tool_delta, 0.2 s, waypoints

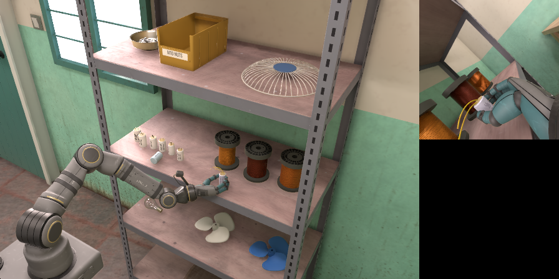R 45 905 1095, 61 -7 79, 79 -1 -62, 21, tips 13 22 104, 18 56 105, 3 57 105. Camera 937, 0 55 83, 100 0 0

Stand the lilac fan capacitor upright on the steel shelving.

R500500498500500500499t500499500i500501500m500501500
